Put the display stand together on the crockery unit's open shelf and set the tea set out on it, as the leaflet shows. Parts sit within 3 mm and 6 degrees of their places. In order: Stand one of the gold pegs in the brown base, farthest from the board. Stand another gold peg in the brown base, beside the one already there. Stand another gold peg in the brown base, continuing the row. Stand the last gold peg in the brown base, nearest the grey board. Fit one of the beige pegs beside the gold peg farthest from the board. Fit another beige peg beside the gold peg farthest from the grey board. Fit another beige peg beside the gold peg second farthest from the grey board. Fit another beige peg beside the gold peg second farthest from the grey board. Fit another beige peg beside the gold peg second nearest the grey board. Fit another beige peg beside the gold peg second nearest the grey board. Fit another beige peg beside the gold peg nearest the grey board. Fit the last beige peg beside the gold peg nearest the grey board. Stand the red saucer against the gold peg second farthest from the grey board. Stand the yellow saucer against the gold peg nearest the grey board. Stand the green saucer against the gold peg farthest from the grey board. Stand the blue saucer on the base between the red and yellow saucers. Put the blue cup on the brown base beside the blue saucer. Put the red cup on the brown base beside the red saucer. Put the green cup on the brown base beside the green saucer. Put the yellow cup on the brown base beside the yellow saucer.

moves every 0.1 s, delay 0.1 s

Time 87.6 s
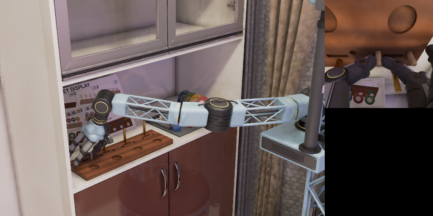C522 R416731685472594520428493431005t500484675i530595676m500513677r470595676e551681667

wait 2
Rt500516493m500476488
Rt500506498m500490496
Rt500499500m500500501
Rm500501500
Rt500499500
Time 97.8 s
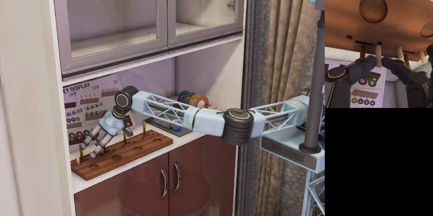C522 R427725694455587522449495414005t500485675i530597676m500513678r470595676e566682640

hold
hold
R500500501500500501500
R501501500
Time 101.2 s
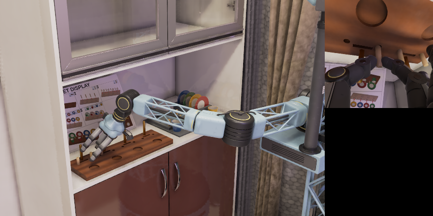C522 R427728694453586521449493414005t500485675i530597676m500513677r470595676e567683638

R500500500500500500500
hold
hold
hold
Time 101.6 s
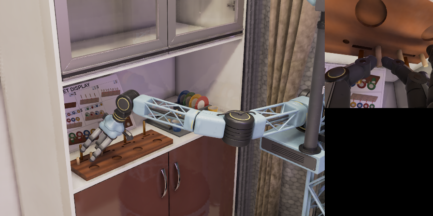C522 R427728693453586521449493414005t500485675i530597676m500513678r470595676e567683638

hold
R500496501
R500494501
R500493501
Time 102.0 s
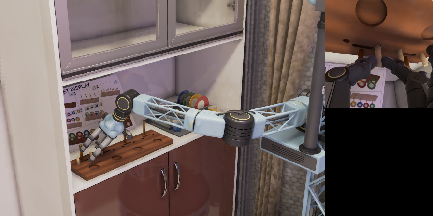C522 R427727694453586521449493414005t500485675i530597676m500513678r470595676e567682638

R500495500
R500497500
R501498500
hold
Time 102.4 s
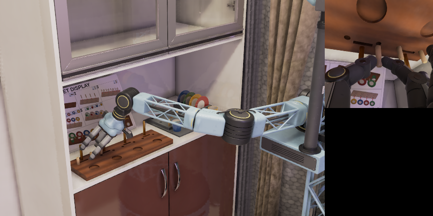C522 R427725694453586521449493414005t500485675i530597676m500513678r470595676e567681638

hold
R500500500
R500502500499500500500
R500503500
R500504500499500500500
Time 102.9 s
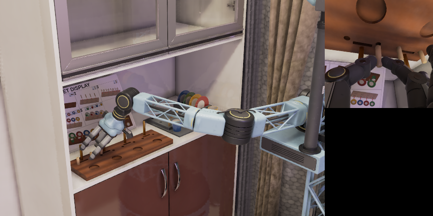C522 R427726694453586520449492414005t500485675i530597676m500513678r470595676e567681638

R501505500
R501506501
R501506500
R500506500
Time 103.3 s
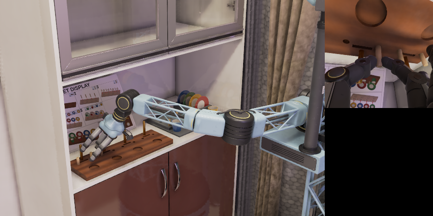C522 R427729693453586520449492414005t500485675i530597676m500513678r470595676e567682638

R500506500e498505501
R501505501e499506500
R501505501
R501504500
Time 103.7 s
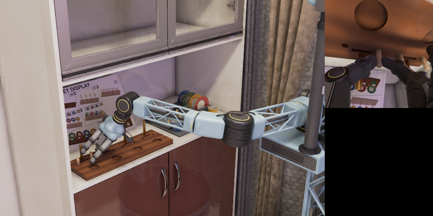C522 R427731694453586520449492414005t500485675i530597676m500513678r470595676e567683638

hold
hold
Rt500519491m500469484
Rt500509496m500484493
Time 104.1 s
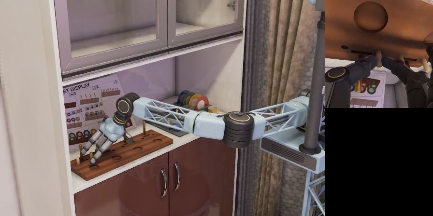C522 R427731694453586520449492414006t500484675i530597676m500514678r470595676e567684638

Rt500499500m500499500
Rm500501500
hold
Rt500499500
Rm500500499
Rt500495500i500504498m500504500r500504498
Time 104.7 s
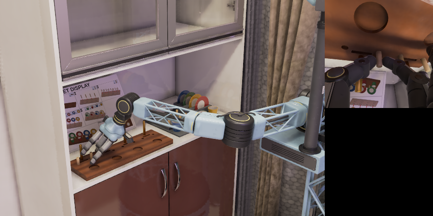C522 R427732694453586520449492414010t500483675i530597676m500516678r470595676e567684638

Rt500494500i500515491m500506500r500516492
Ri500517490m500505500r500517491
Rt500497500i500516490m500502500r500516490
R502496500t500499500i500515489r500512491
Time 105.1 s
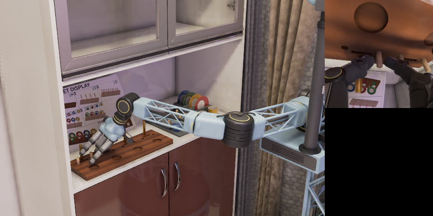C522 R427732694453586520449492414020t500477676i530611668m500521678r470610669e567684638

R505490498i500511491r500512491
R507486497r500509492
R508484496r500506495
R512484502500501499500i500503497e504493495
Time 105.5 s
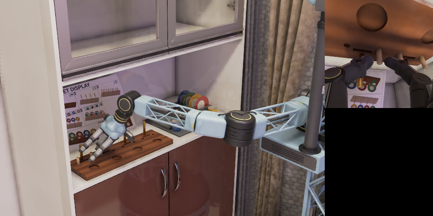C522 R429728693453586519449492414020t500477676i530622660m500521678r470622659e569681636

R519484510499501498500e506492494
R527485520499501497500i500504497e509488492
R534485528499502497500i500504496e509485492
R539488533498502496500i500502498e508484494
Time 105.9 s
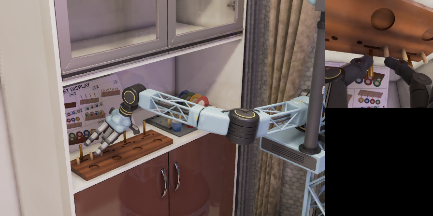C522 R440720700455587519448492415020t500477676i530624658m500521678r470625657e572676632

R540492538498502496500i500501499e505487497
R539496540499502496500e503489499
R538500541499502497500e502491500
R538503541500502497500e500494501
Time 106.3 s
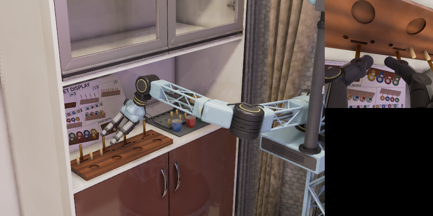C522 R455718713459589518446492416020t500477676i530625657m500521678r470625657e574671631

R539504542500502497500e500495501
R540502540500502498500e501492501
R541499539e501490502
R542496538e501492501
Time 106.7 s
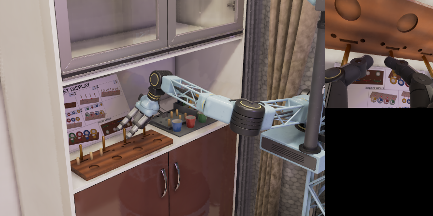C522 R471720730461590518444492417020t500477676i530625657m500521678r470625657e575667632

R542495537501501499500e499491504
R541495538501502499500e498490505
R541496539e495490509
R539500541501502499500e491492514
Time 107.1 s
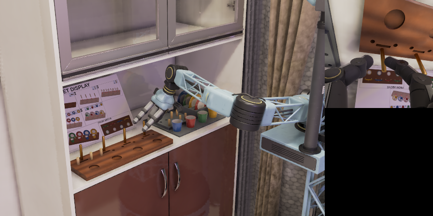C522 R489718746461590519443493418020t500477676i530625657m500521678r470625657e574663634

R536504543e488494517
R530507542e485497520
R524511539500501499500e483500522
R516513531500502499500
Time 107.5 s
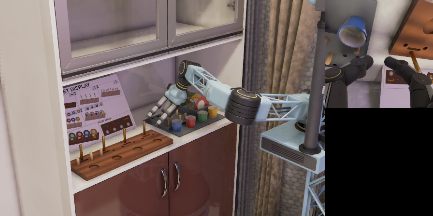C522 R504720765462590520442493419020t500477676i530625657m500521678r470625657e568661642

R508513521
R503509511
hold
R501500501
